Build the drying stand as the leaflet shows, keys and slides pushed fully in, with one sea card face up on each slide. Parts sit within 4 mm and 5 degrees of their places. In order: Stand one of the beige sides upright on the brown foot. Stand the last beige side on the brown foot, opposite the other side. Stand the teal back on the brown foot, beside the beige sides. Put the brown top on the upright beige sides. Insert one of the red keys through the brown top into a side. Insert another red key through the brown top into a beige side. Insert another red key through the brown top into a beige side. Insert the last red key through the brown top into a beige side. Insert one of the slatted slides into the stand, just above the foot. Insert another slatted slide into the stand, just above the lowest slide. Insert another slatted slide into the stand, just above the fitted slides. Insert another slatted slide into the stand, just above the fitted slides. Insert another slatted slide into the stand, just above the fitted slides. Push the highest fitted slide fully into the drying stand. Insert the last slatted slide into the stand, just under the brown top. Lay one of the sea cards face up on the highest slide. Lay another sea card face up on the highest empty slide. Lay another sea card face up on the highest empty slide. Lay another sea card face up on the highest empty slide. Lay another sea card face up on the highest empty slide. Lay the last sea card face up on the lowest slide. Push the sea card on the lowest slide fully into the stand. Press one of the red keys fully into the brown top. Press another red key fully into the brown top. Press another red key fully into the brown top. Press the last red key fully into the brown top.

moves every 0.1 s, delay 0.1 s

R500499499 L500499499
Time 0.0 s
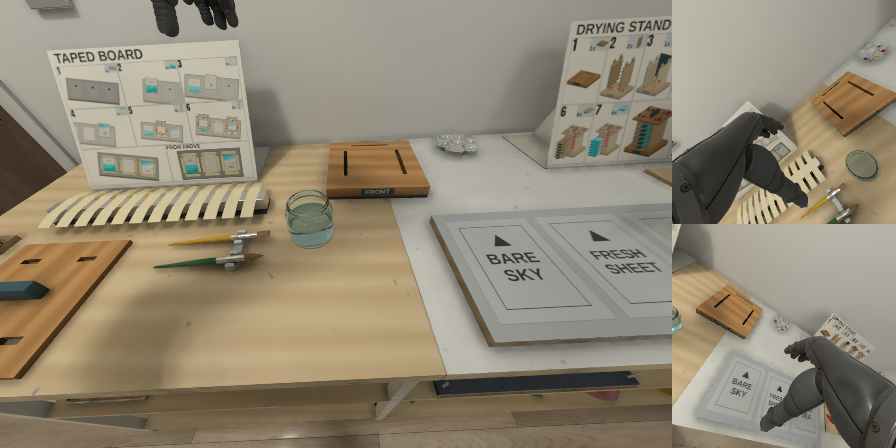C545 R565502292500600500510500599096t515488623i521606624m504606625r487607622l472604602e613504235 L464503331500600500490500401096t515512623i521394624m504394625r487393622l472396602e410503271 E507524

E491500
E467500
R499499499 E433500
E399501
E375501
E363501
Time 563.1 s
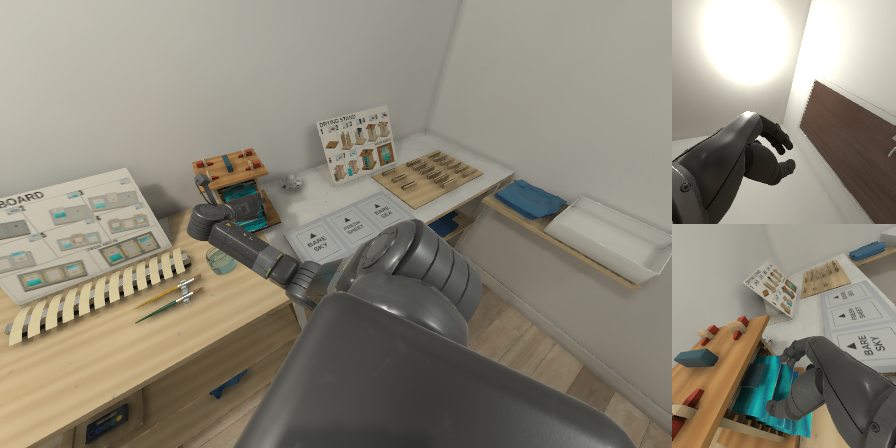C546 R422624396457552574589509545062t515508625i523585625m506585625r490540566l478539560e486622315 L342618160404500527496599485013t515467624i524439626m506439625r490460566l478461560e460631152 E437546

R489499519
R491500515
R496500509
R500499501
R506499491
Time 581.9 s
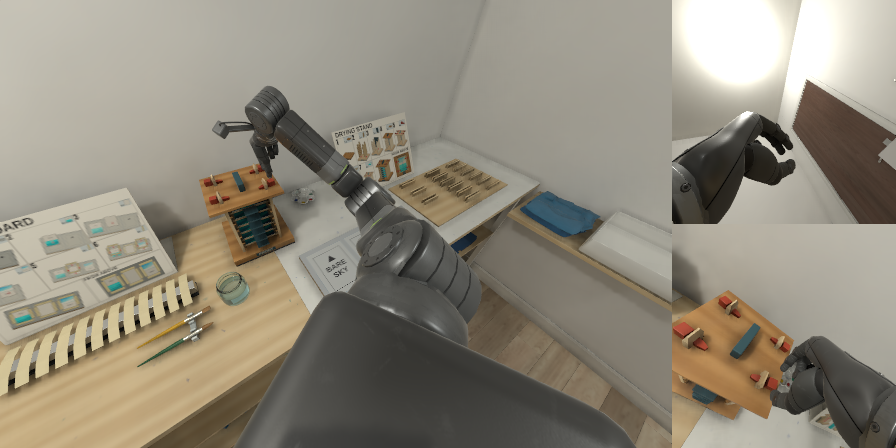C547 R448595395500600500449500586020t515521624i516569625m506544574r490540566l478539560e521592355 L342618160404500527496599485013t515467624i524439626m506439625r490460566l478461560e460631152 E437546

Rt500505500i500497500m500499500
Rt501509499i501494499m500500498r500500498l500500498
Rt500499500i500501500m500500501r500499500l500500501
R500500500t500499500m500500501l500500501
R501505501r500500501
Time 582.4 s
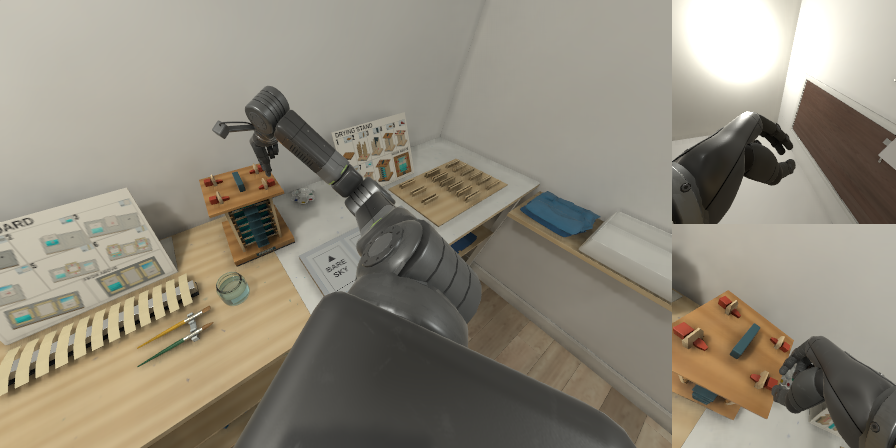C547 R448595395500600500449500586011t515528624i516564625m506543573r490540565l479539559e521592355 L342618160404500527496599485013t515467624i524439626m506439625r490460566l478461560e460631152 E437546

R502510503
R502517504500501500500
R502521504
R501520502
R501515500
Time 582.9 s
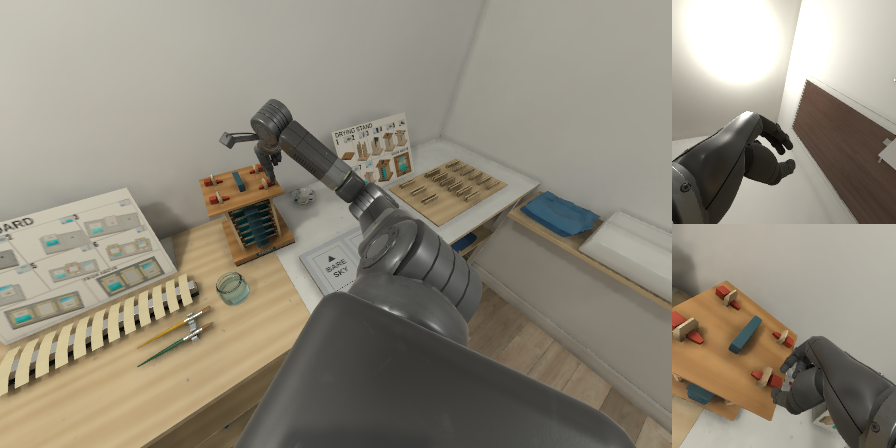C547 R449602397500600500450500586015t515526624i515567625m506543574r490540566l479539560e523595354 L342618160404500528496599485013t515467624i524439626m506439625r490460566l478461560e460631152 E437546

R500508499
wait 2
Rt500502500i500498500
Rt500504500i500496500
hold
Rt500504500i500496500
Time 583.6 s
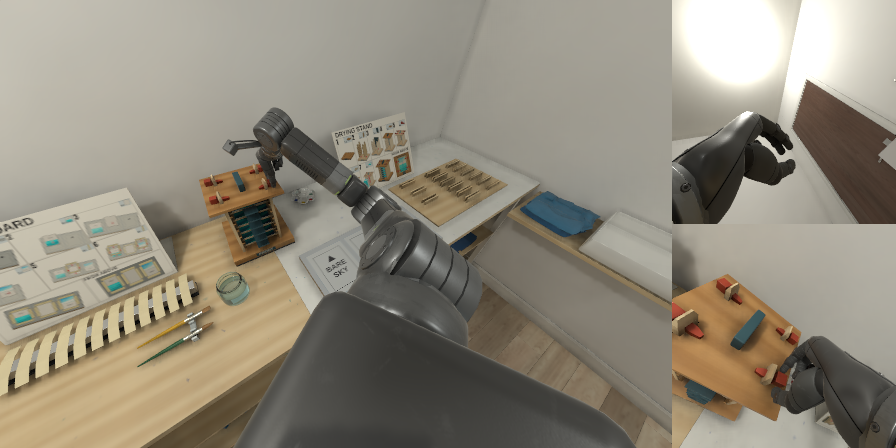C547 R449605397500600500450500586011t515528624i516565625m506543574r490540566l479539560e525596353 L342618160404500527496599485013t515467624i524439626m506439625r490460566l478461560e460631152 E437546

Rt500503500i500496500
Rt500503500i500496500
Rt500503500i500496500
Rt500501499i500497499
Rt500507498i501493497m500500498r500500498l500500498
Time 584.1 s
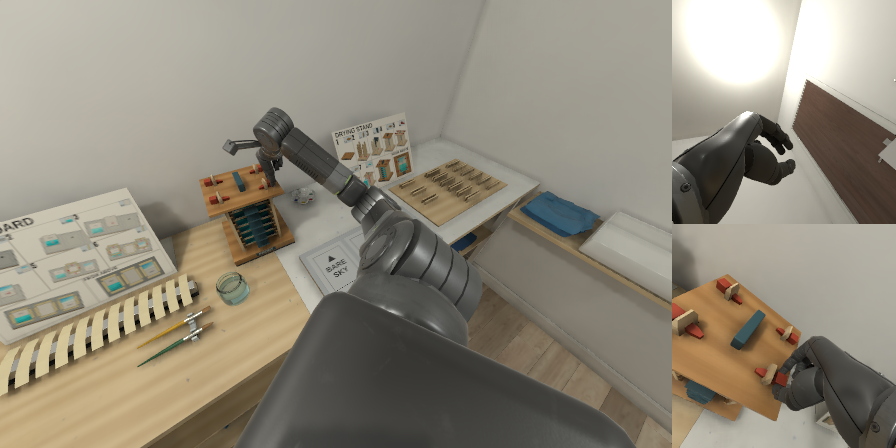C547 R449605397500600500450500586006t515531624i515562626m506543574r490540566l479539560e525596353 L342618160404500527496599485013t515467624i524439626m506439625r490460566l478461560e460631152 E437546

Rt501512496i502488495m500500497r500500497l501500497
Rt501514496i502488496
Rm500500497r500500497l501501497
Rm500500497r500500497
Rt501512496m500500497l500500498
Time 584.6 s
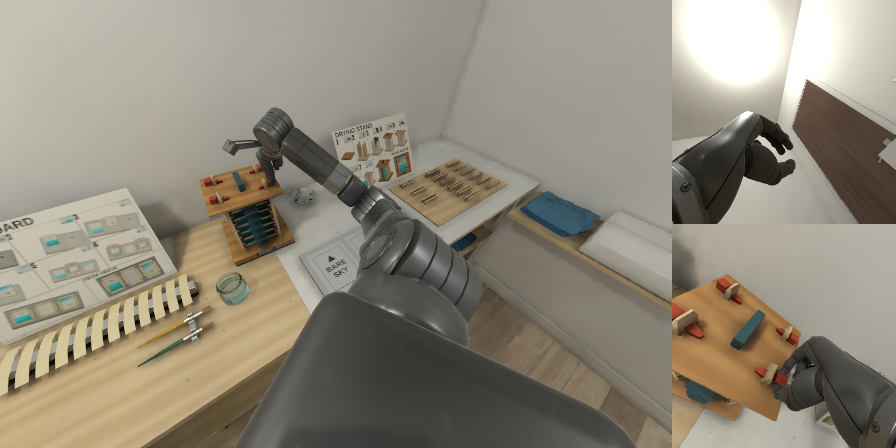C547 R449605397500600500450500586005t515532624i516560625m506543571r490540563l479539557e525596353 L342618160404500527496599485013t515467624i524439626m506439625r490460566l478461560e460631152 E437546

Rm500500497r500500497l500500498
hold
Rm500500497r500501497l500501498
hold
Rm500500497l500501498
hold
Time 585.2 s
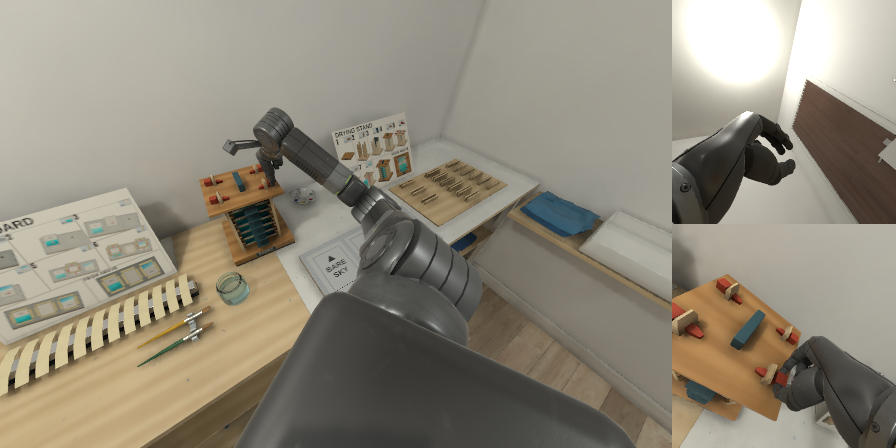C547 R449605397500600500450500586005t515532623i516560625m506544565r490541558l479541552e525596353 L342618160404500527496599485013t515467624i524439626m506439625r490460566l478461560e460631152 E437546

R499499498i502488496m500501497r499501499
R498499497
R496499497
R496499497r500501499l500501499
R497499497
R498499498
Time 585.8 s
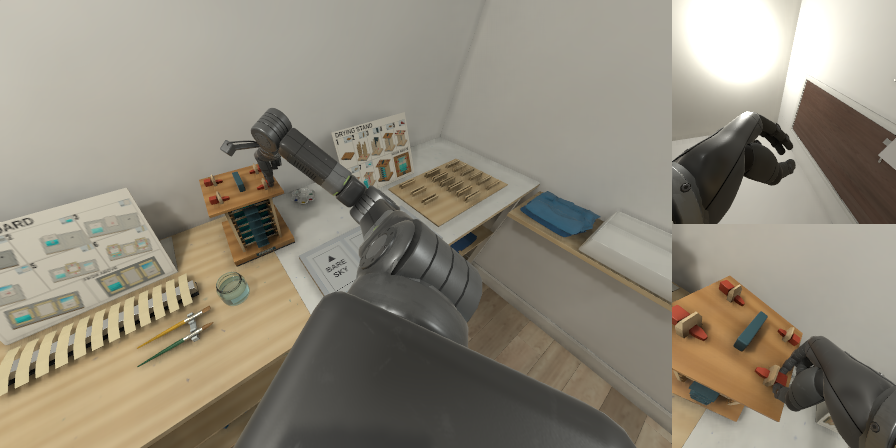C547 R447605396500600500450500586005t515532623i516560625m506545563r490542557l478541552e524597353 L342618160404500527496599485013t515467624i524439626m506439625r490460566l478461560e460631152 E437546

hold
hold
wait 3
R500499500t500506498i501494498
R501498500t501500500i500499500
Rt500499500i500501500
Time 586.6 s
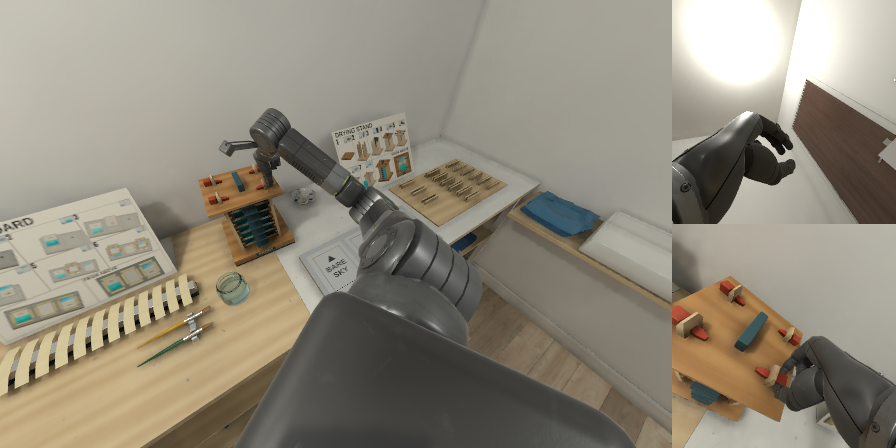C547 R447605396500600500450500586006t515532623i516561625m506545563r490542556l478542551e524597353 L342618160404500527496599485013t515467624i524439626m506439625r490460566l478461560e460631152 E437546

Rt500499500i500502500
Rt500498500i500502500
Rt500497500i500503500
Rt500497500
Ri500503500m500500502r500498503l500500502
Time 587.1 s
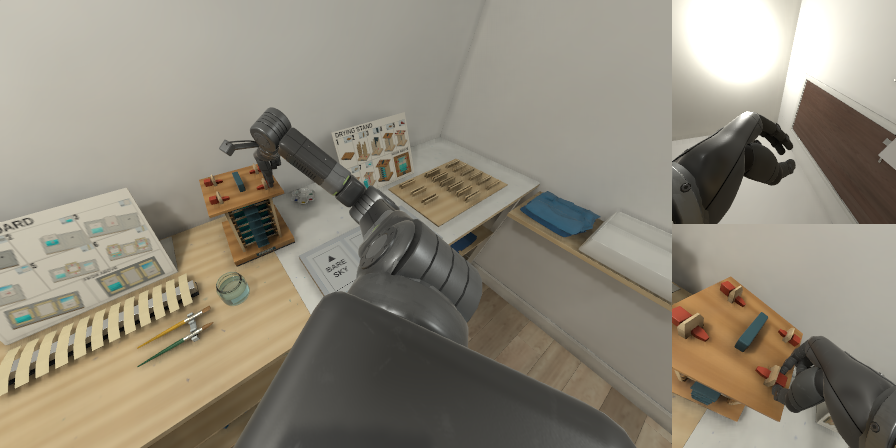C547 R447605396500600500450500586010t515529624i516564625m506545563r490542556l478542551e524596353 L342618160404500527496599485013t515467624i524439626m506439625r490460566l478461560e460631152 E437546

Rt500498500i500503500m500499506r500498506l501498505
Rr500500505l500498503
R499498499t500498501m500500505r500500503l501498505
R499490499m500501504r500500502l500500503
R499482500m500501504r500500502
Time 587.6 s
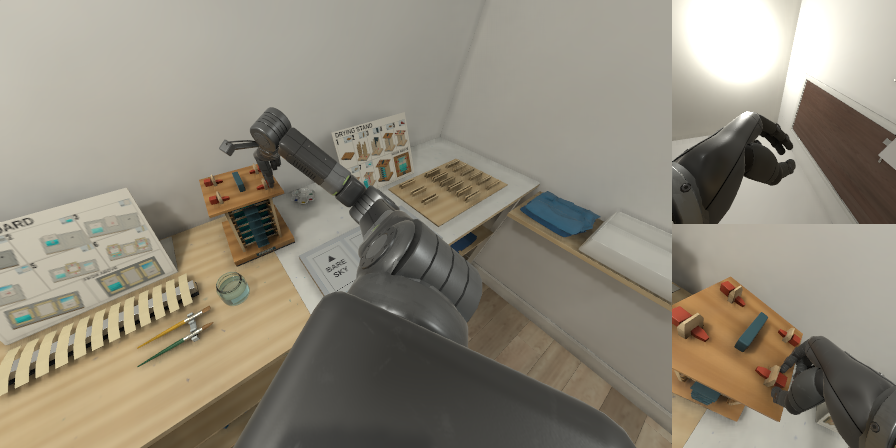C547 R447605396500600500450500586014t515526624i516568625m506544569r490541561l478540555e524596353 L342618160404500527496599485013t515467624i524439626m506439625r490460566l478461560e460631152 E437546

R498474503i499500500m500500502r500500502l500500502
R496473508m500500502r500500502l501499502
R489481520r500500502
R482493530m500500502r500500502
R478501537
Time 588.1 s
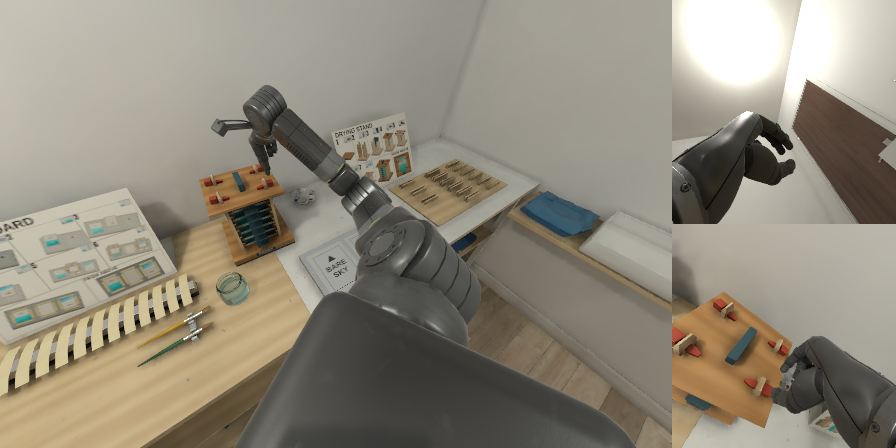C547 R445594400500600500450500586016t515525625i515568625m507544572r490541564l479539559e517591356 L342618160404500527496599485013t515467624i524439626m506439625r490460566l478461560e460631152 E437546

R477502538m500499501
R481502532
R487501522
R494501511
hold
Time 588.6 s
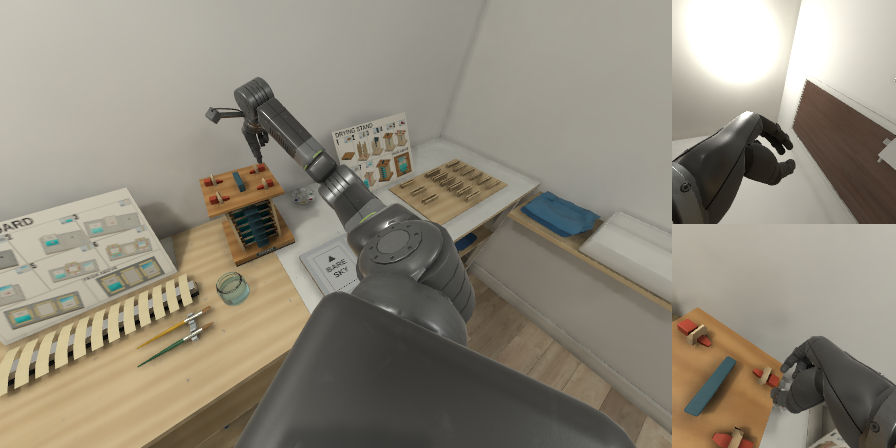C547 R435595417501600499450501586015t515525625i515568625m507543574r490541566l479539559e504584356 L342618160404500527496599485013t515467624i524439626m506439625r490460566l478461560e460631152 E437546

hold
hold
hold
hold
hold
R502508501
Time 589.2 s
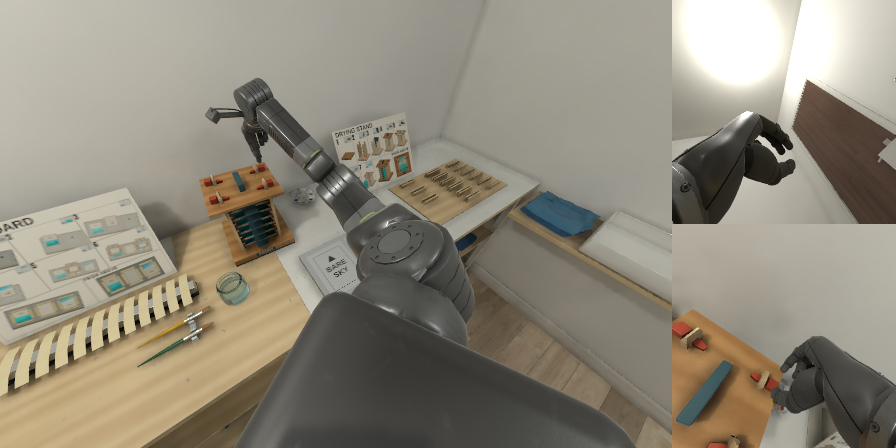C547 R435596417500600500450500586015t515525625i515568625m507543574r490541566l479539559e504584356 L342618160404500527496599485013t515467624i524439626m506439625r490460566l478461560e460631152 E437546

R504517502
R504523502
R502521501
R501514499
hold
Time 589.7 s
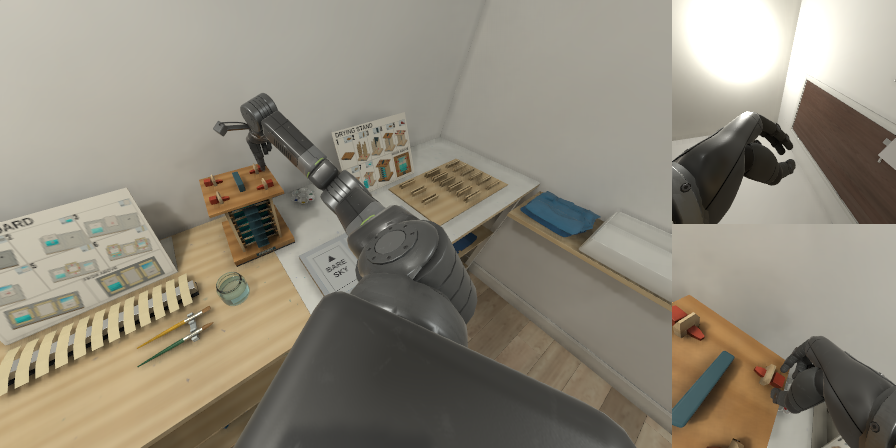C547 R436605418500600500450500586015t515525625i515568625m507543574r490541566l479539559e506588355 L342618160404500528496599485013t515467624i524439626m506439625r490460566l478461560e460631152 E437546

R500499499
hold
Rt500504500i500498500
R500499499500499500500t500506500i500495500
hold
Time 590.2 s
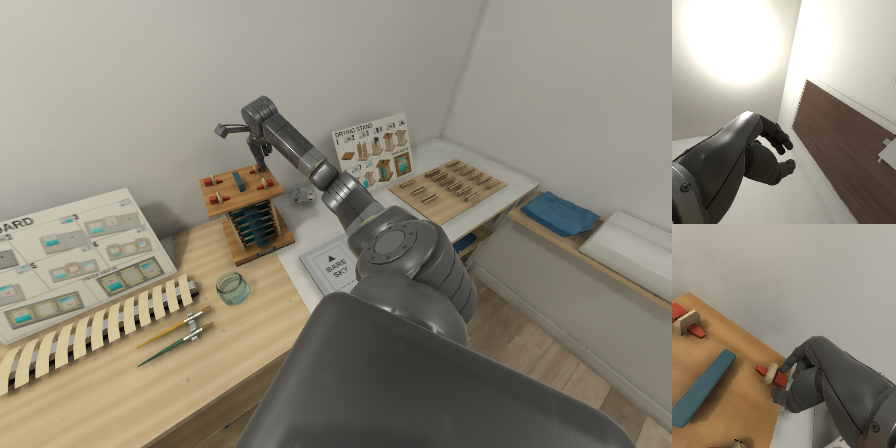C547 R436605418500600500449500586012t515528625i515566625m507543574r490541566l479539559e507588355 L342618160404500527496599485013t515467624i524439626m506439625r490460566l478461560e460631152 E437546

Rt500505500i501495500
Rt500505500i501495500
Rt500505500i501495500
Rt500503499i500497499
Rt501508497i501492497m500500498r500500499l500500499
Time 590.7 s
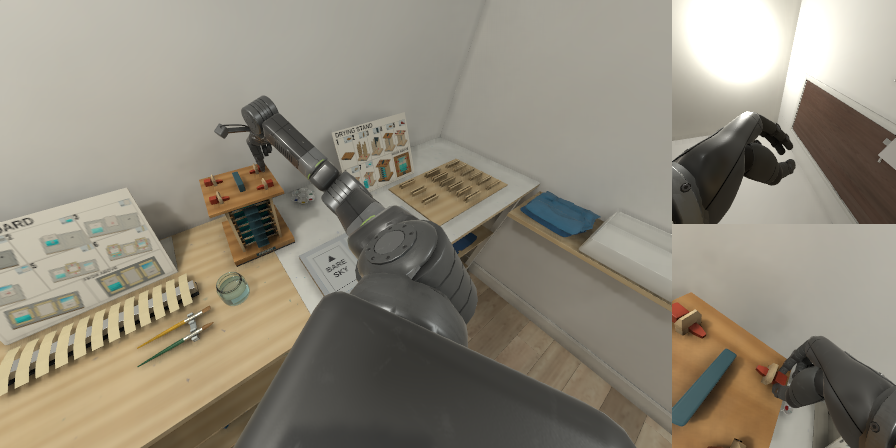C547 R436605418500600500449500586005t515532625i516562626m507543574r490541566l479539559e507588355 L342618160404500527496599485013t515467624i524439626m506439625r490460566l478461560e460631152 E437546

Rt501513495i502487495m500500497r500500497l500500497
Rt501514495i502487495l501500497
Rt501514496i502487496m500500497r500500497
Rm500500497r500500497l501501497
Rt501514496m500500497
Rm500500497r500500497
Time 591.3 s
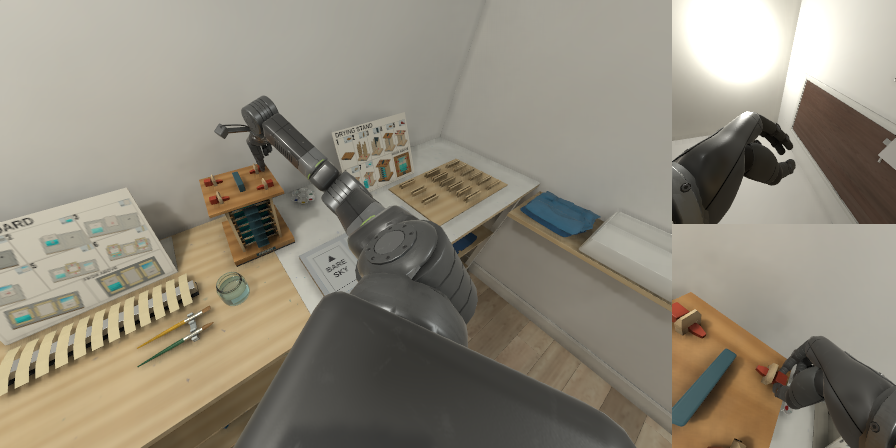C547 R436605418500600500449500586004t515533624i516561625m507543570r490540562l479539556e507588355 L342618160404500527496599485013t515467624i524439626m506439625r490460566l478461560e460631152 E437546

Rm500500497r500500497l500500498
hold
Rm500500497r500501497l500500498
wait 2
R499499499m500501498r499501499l500501499
R498499498
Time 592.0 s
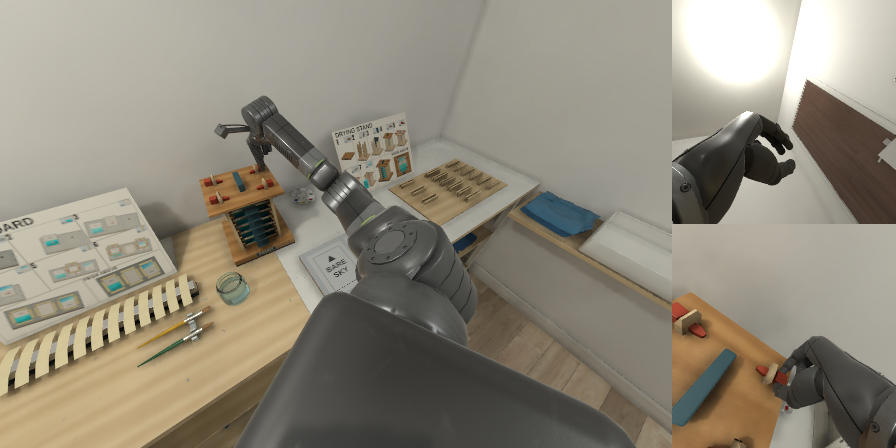C547 R436605418500600500449500586004t515534624i516561625m507544564r490541557l479540552e507588355 L342618160404500527496599485013t515467624i524439626m506439625r490460566l478461560e460631152 E437546

R497499497
hold
R498499498
R498499498
hold
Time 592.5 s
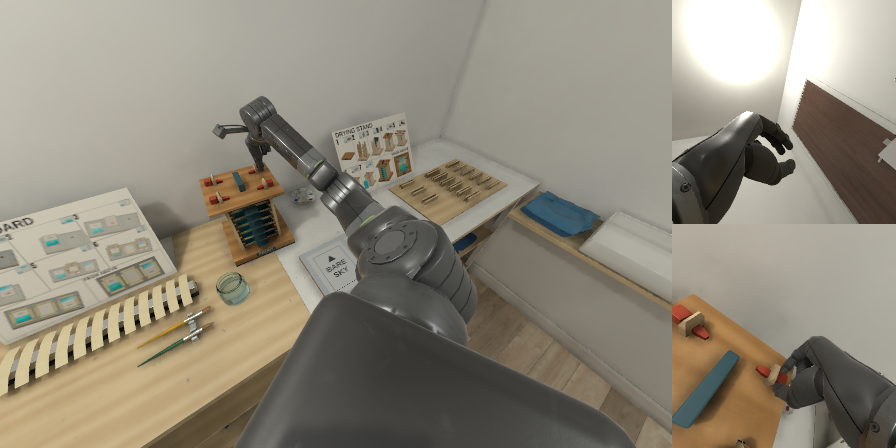C547 R435605417500600500449500586004t515534624i516561625m507545563r490542556l478541551e506588355 L342618160404500527496599485013t515467624i524439626m506439625r490460566l478461560e460631152 E437546

hold
hold
R501499500
hold
hold
hold
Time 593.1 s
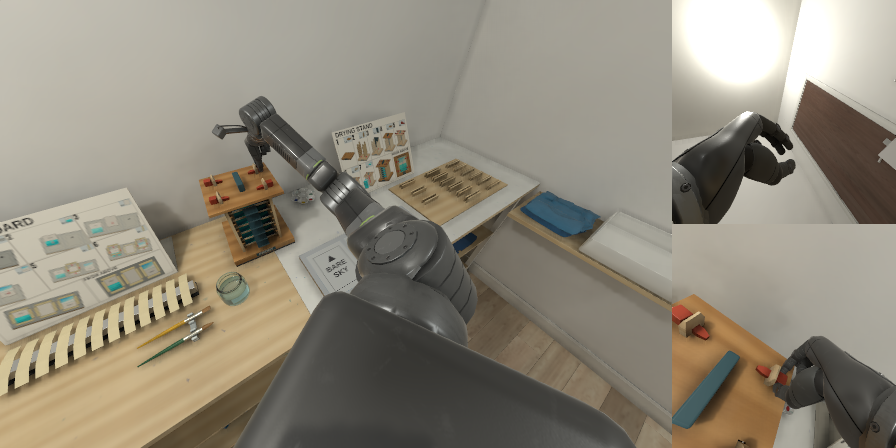C547 R435605417500600500449500586005t515534624i516562625m507545563r490542556l478541551e506589355 L342618160404500527496599485013t515467624i524439626m506439625r490460566l478461560e460631152 E437546

R500498499t501510497i501490497r500501500l500501500
Rt500503499i500496499
R500497499t500499500i500501500r500499500l500499500
Rt500499500i500501500r500499500l500499500
Rt500498500i500502500
Rt500498500i500502500
Rt500494500i500505500m500500502r500500501l501500501
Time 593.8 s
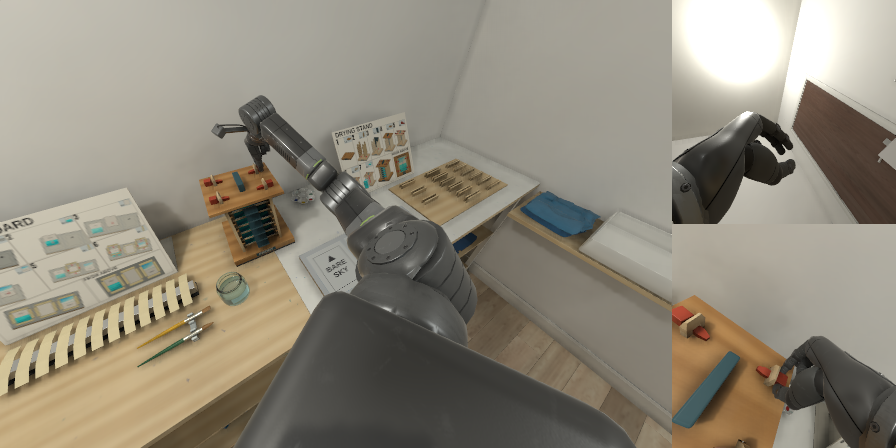C547 R435605417500600500449500586008t515531624i515564625m507545563r490541556l478541551e506588355 L342618160404500527496599485013t515467624i524439626m506439625r490460566l478461560e460631152 E437546

Rr500499502
Ri500503500m500498507r500499506l501499505
Rm499498508r500499504l500499504
Rm499499507r500500503
Rm499501505r500500502l500500502
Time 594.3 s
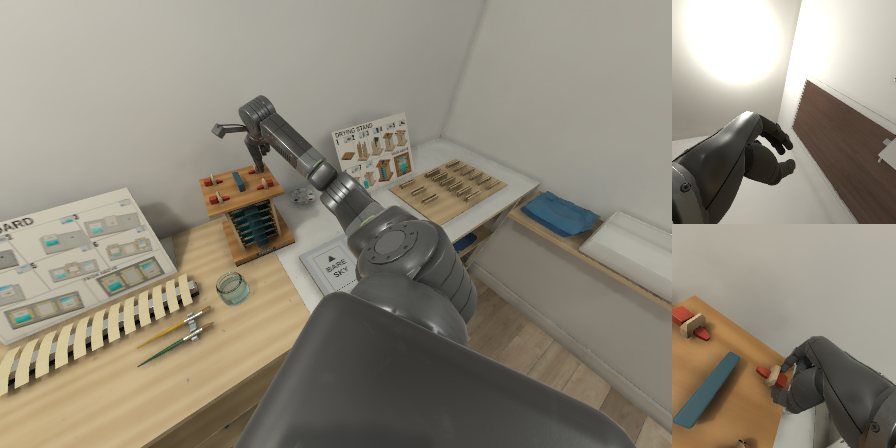C547 R435605417500600500449500586015t515526624i515568626m506542570r490540561l478540556e506588355 L342618160404500527496599485013t515467624i524439626m506439625r490460566l478461560e460631152 E437546

R501499500m500500502r500500502
Rm500501502r500500502
Rr500500502l500500502
Rr500500502
Rr500500502
Rl501500501
R500495499r500500501
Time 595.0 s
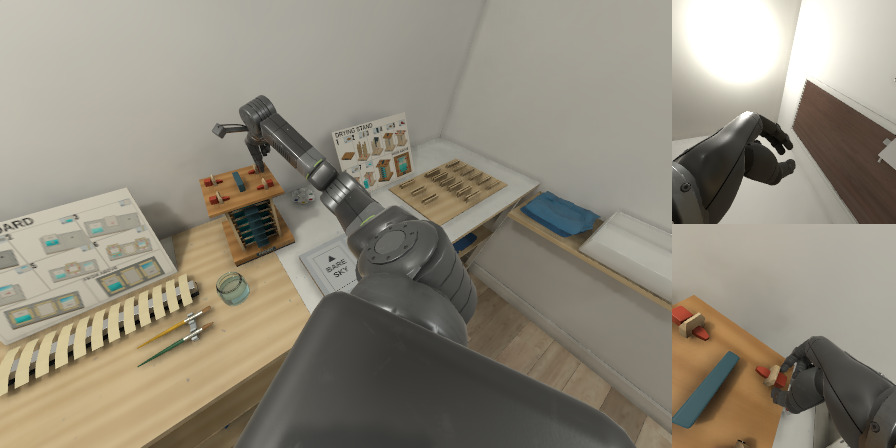C547 R435605417500600500449500586015t515526624i515569626m506544574r490540565l478540559e506588355 L342618160404500527496599485013t515467624i524439626m506439625r490460566l478461560e460631152 E437546

R500487499
R499479498
R497473498
R490475494
R481483488
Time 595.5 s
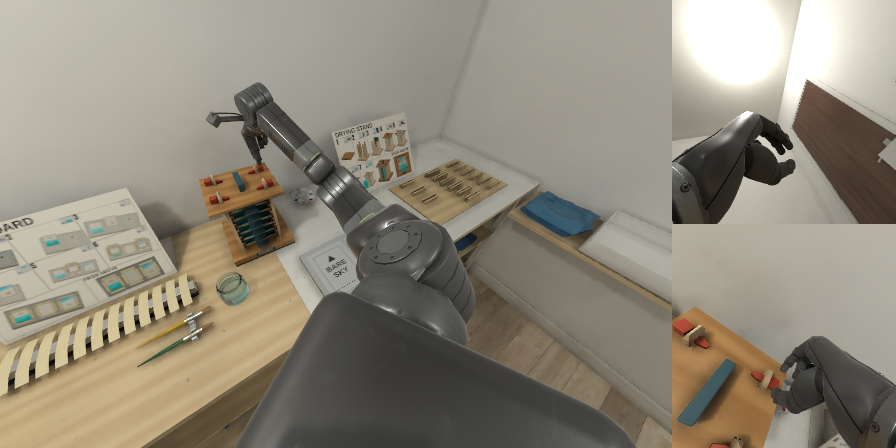C547 R433595416500600500449500586016t515526624i515569626m506544574r490540566l479539559e502584356 L342618160404500527496599485013t515467624i524439626m506439625r490460566l478461560e460631152 E437546

R470494481
R462499477
R457501475
R456501474
R459501475
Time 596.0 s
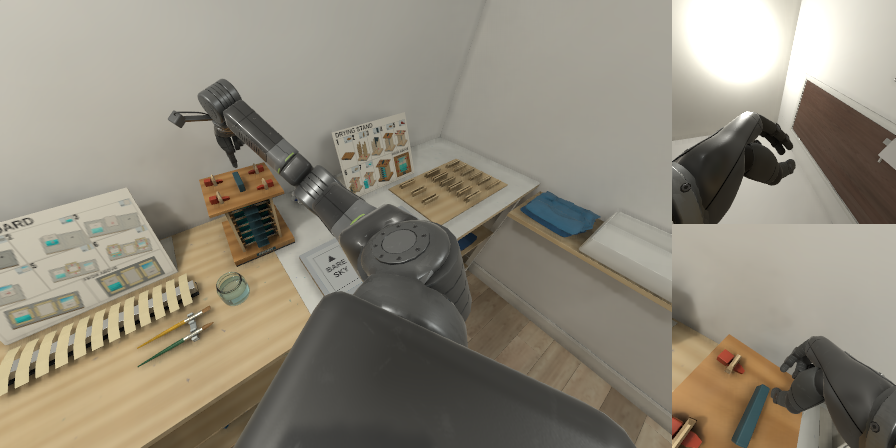C547 R416594406500600500449500586016t515526624i515569626m506544574r490540566l479539559e492583353 L342618160404500527496599485013t515467624i524439626m506439625r490460566l478461560e460631152 E437546

R463501477
R470501481
R477500485
R486500491
hold
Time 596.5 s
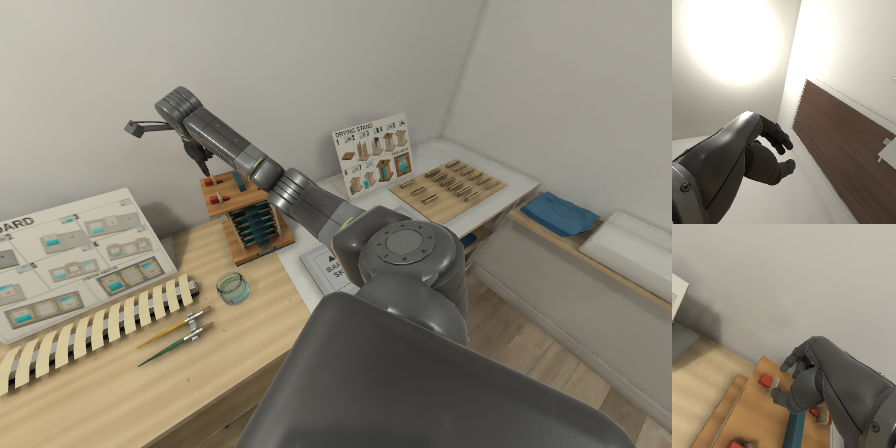C547 R400595396500600500449500586016t515526624i515569626m506544574r490540566l479539559e479581347 L342619160404500527496599485013t515467624i524439626m506439625r490460566l478461560e461631152 E437546

hold
hold
R501499500
R501499500500501500500
hold
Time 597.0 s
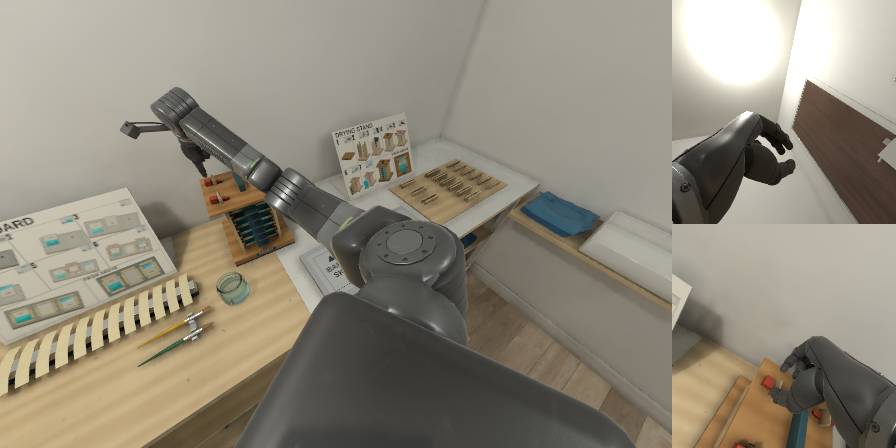C547 R399595396500600500449500586016t515526624i515569626m506544574r490540566l479539559e477580346 L342619160404500527496599485013t515467624i524439626m506439625r490460566l478461560e460631152 E437546

hold
R499508500
R498518500500499501500
R499525500
R501521500
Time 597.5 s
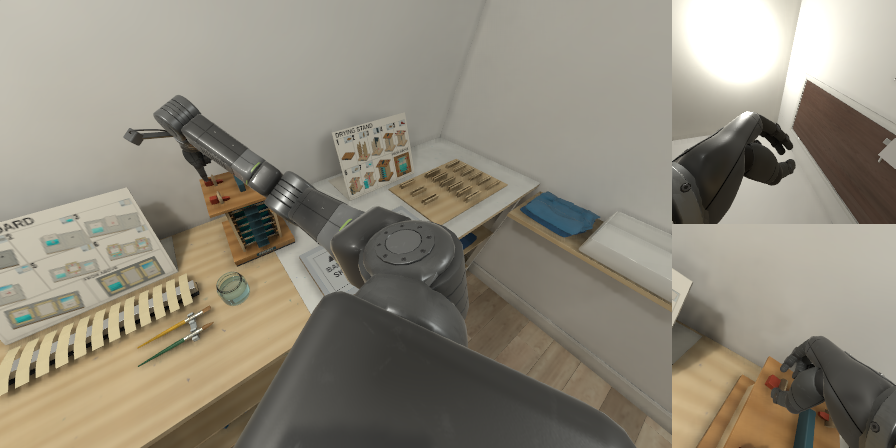C547 R398602396500600500449500586016t515526624i515569626m506544574r490540566l479539559e478583345 L342619160404500527496599485013t515467624i524439626m506439625r490460566l478461560e460631152 E437546

R502513500
R501504500
hold
hold
Rt500503500i499497500
Rt500505500i500495500
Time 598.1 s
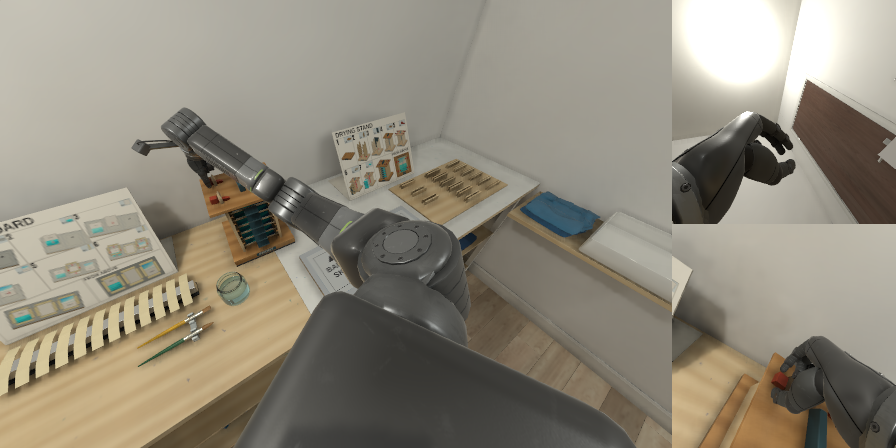C547 R399605396500600500449500586015t515526624i515569626m506544574r490540566l479539559e479585345 L342619160404500527496599485013t515467624i524439626m506439625r490460566l478461560e460631152 E437546

Rt500505500i500494500
Rt500505500i500494500
Rt500504500i500494500
Rt500504500i501494500
Ri501495499
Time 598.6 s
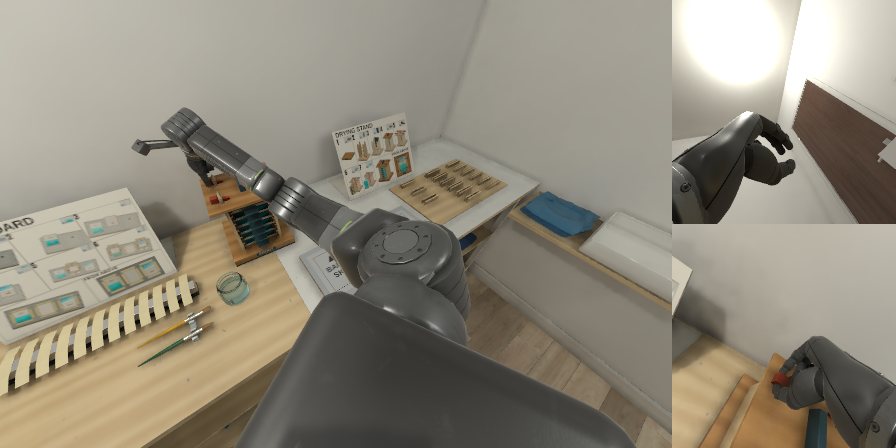C547 R399605396500600500449500586007t515531625i515562626m506544574r490540566l479539559e479585345 L342619160404500527496599485013t515467624i524439626m506439625r490460566l478461560e460631152 E437546

Rt501508497i502491496m500500498r500500498l500500499
Rt501514495i502486494m500500497r500500497l500500497
Rt502515495
Rt502515495m500500497r500500497
Ri502487496m500500497r500500497l501501498
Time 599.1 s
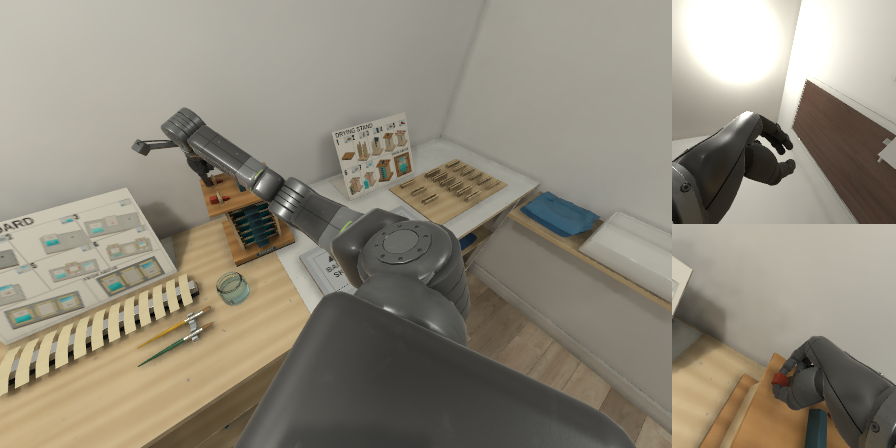C547 R399605396500600500449500586005t515532624i516560625m506544571r490540563l479540557e479585345 L342619160404500527496599485013t515467624i524439626m506439625r490460566l478461560e460631152 E437546

Rm500500497l501501498
Rm500500497r500500497l501501498
Rm500500497l500500498
Rm500500497r500501497l500500498
hold
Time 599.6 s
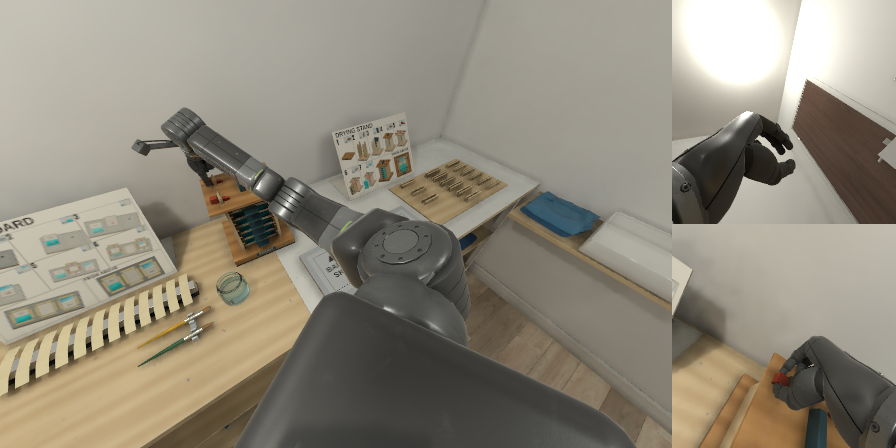C547 R399605396500600500449500586005t515533624i515560625m506544566r490540558l479540553e479585345 L342619160404500527496599485013t515467624i524439626m506439625r490460566l478461560e460631152 E437546

Rm500500497r500501498l500501498
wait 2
Rm500501498r499501499
hold
R502499500
Rr500502499
hold
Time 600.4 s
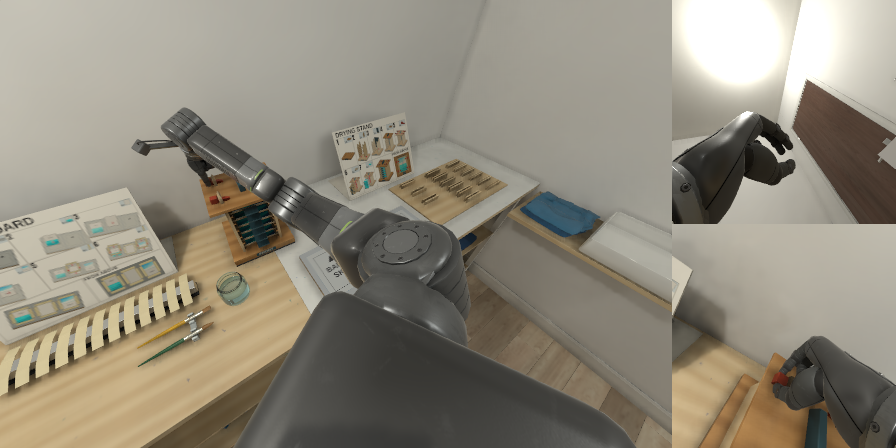C547 R399605396500600500449500586005t515533624i515560625m506545562r490542556l478541551e479585345 L342619160404500527496599485013t515467624i524439626m506439625r490460566l478461560e460631152 E437546

hold
R502498500
R503498499
R503499500
R503499500
R503499501
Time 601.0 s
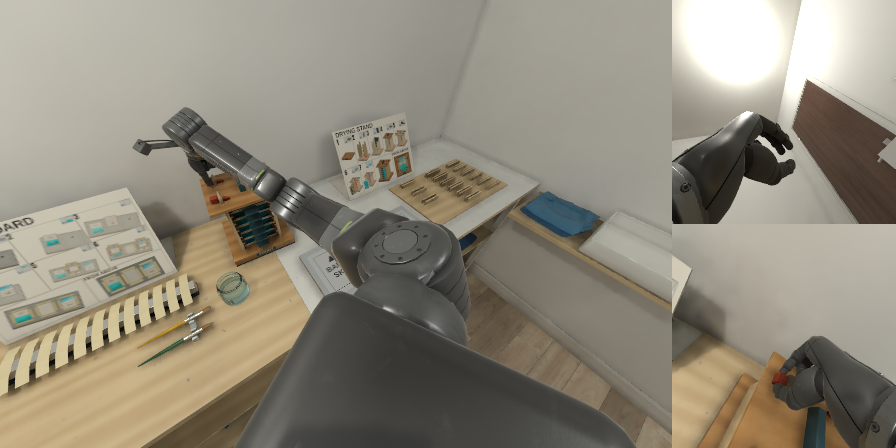C547 R399605396500600500449500586005t515533624i515561625m506545562r490543556l478541551e479586345 L342619160404500527496599485013t515467624i524439626m506439625r490460566l478461560e460631152 E437546

R503499501
hold
R502499500
R501499499
hold
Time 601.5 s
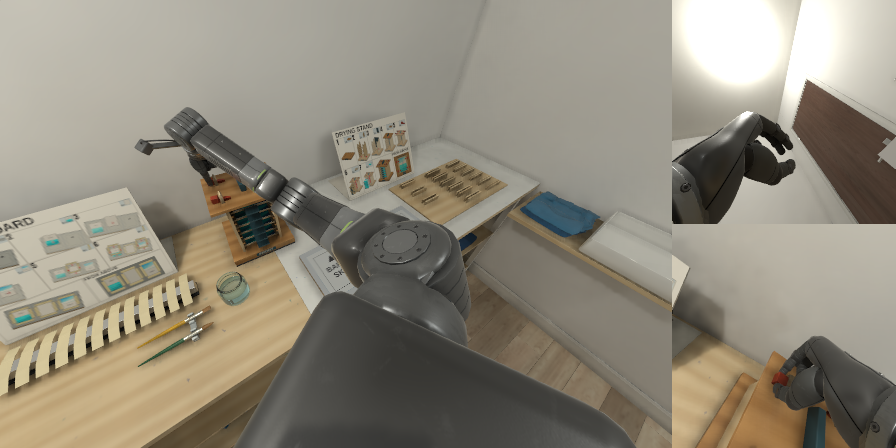C547 R400605397500600500449500586005t515533624i515561625m506545562r490543556l478541551e480586345 L342619160404500527496599485013t515467624i524439626m506439625r490460566l478461560e460631152 E437546

R500499499
hold
hold
hold
R501498500t501507498i501493498
R501497500t501500500i500499500
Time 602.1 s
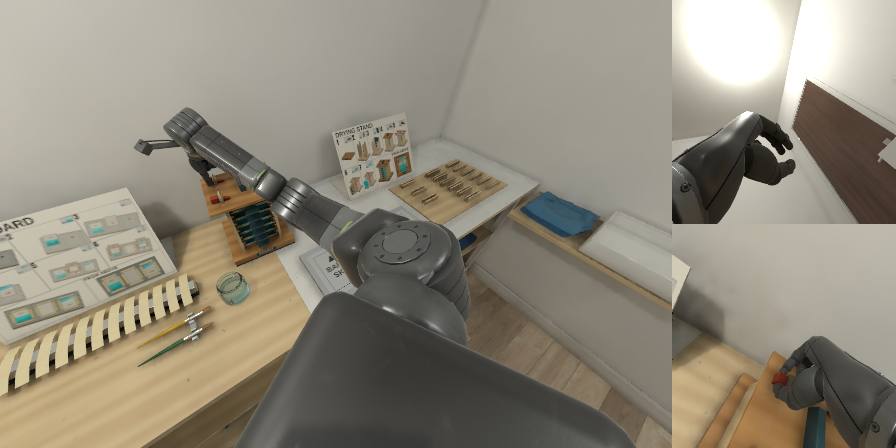C547 R400605396500600500449500586005t515533624i515561625m506545562r490543556l478541551e480586345 L342619160404500527496599485013t515467624i524439626m506439625r490460566l478461560e460631152 E437546

Rt500499500i500501500
Rt500499500i500502500
Rt500498500i500502500
Rt500497500i500503500
Rt500494500i500505500m500499504r500498504l500499502
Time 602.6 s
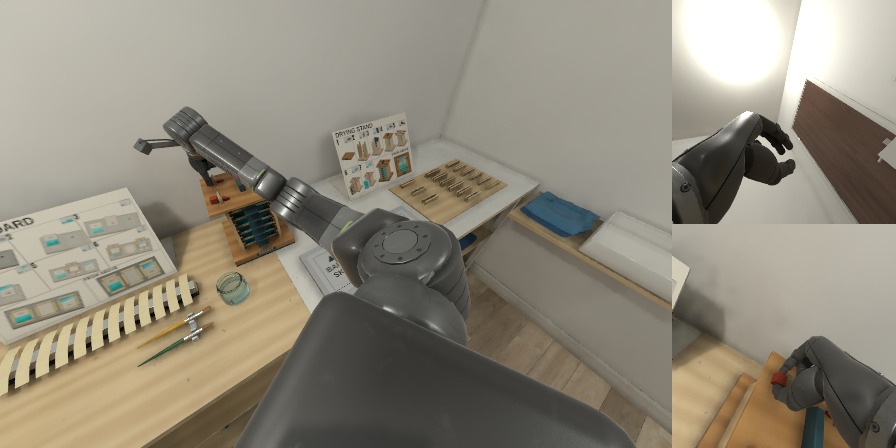C547 R400605396500600500449500586009t515530624i515563626m506545562r490543556l478541551e479585345 L342619160404500527496599485013t515467624i524439626m506439625r490460566l478461560e460631152 E437546

Rt500496500r500499503l500498505
Rm500499508r500498507l500499504
Rm500500504r500500504
R502497499r500500504l501500502
R502490499m500500502r500500502
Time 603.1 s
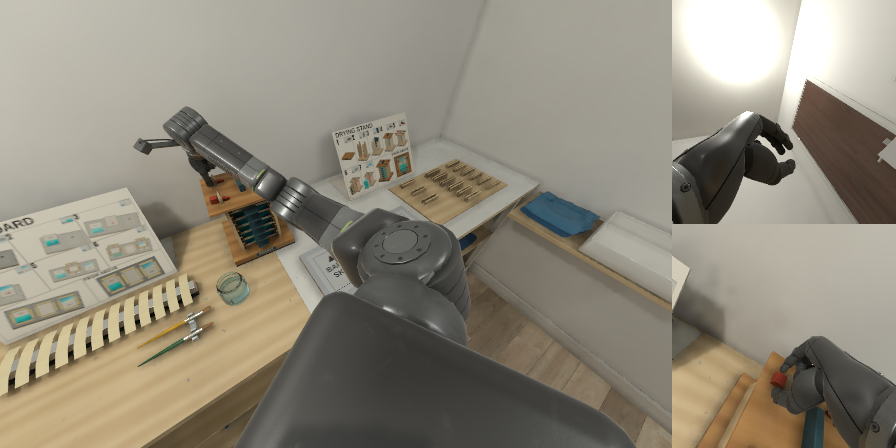C547 R400605396500600500449500586016t515526624i515568626m506544569r490541563l478540556e480585345 L342619160404500527496599485013t515467624i524439626m506439625r490460566l478461560e460631152 E437546

R502482499r500500502l500500502
R503474497m500500502r500500502l500500502e499487505
R506473491m500500502r500500502
R512480480m500500502r500499501
R518493469m500500502r500499501
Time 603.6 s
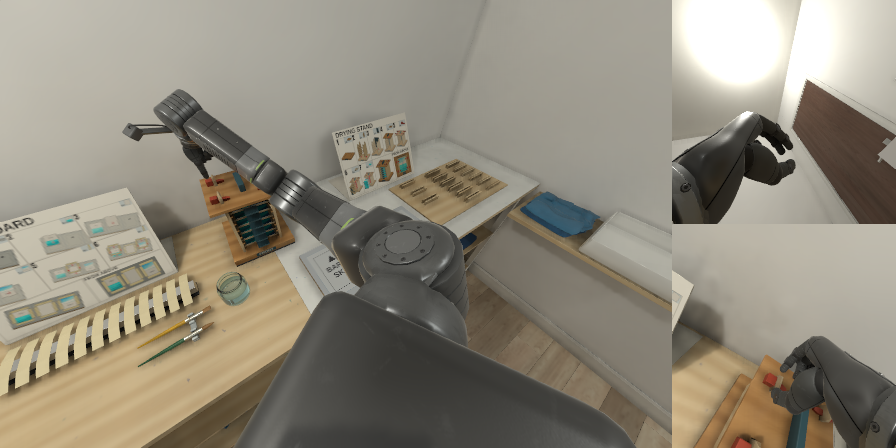C547 R402594392499600500449499586015t515526624i515568626m507544572r490541565l478540559e481583347 L342619160404500527496599485013t515467624i524439626m506439625r490460566l478461560e460631152 E437546

R522501462500501499500m500500502l501499501
R524502461
R520502468
R514502476
R507501488
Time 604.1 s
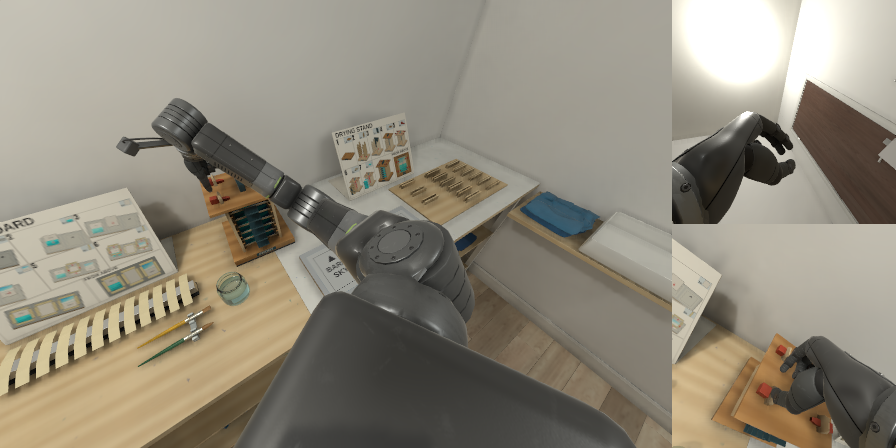C547 R411595377500600501450499586015t515526624i515568626m507544574r490540566l479539560e487591347 L342619160404500528496599485013t515467624i524439626m506439625r490460566l478461560e460631152 E437546

R503500496
hold
hold
hold
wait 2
R500505500
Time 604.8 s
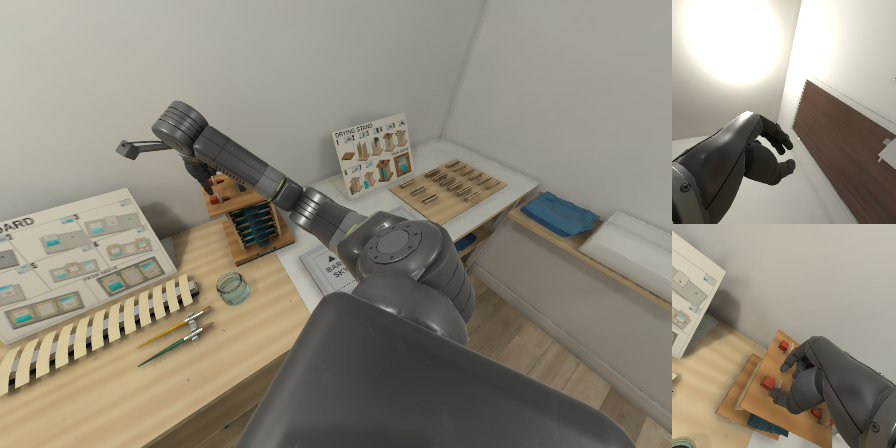C547 R412595375500600500450500587015t515526624i515568626m507544574r490540566l479539560e488593347 L342619160404500527496599485013t515467624i524439626m506439625r490460566l478461560e460631152 E437546

R499510500
R498517501500499500500
R499519501
R500518500
R501513500
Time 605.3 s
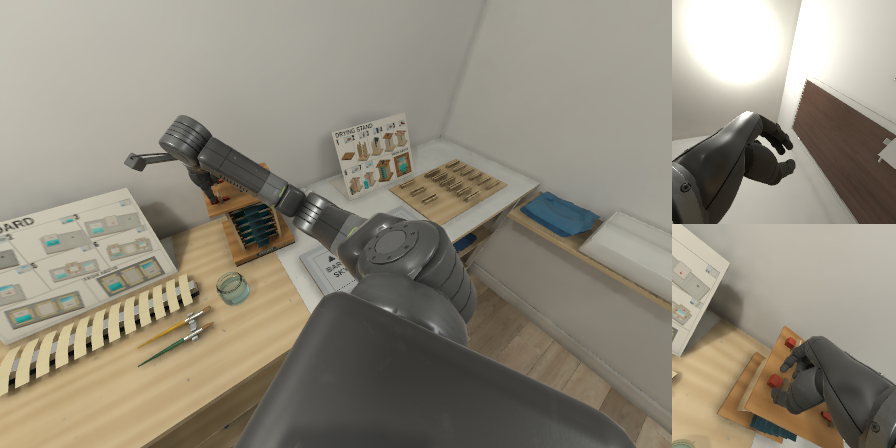C547 R411603375500600500449500586015t515526624i515568626m507544574r490540566l479539560e490597345 L342619160404500527496599485013t515467624i524439626m506439625r490460566l478461560e460631152 E437546

R501508500
hold
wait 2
Rt500504500i500494499
hold
Rt500504500i500494500
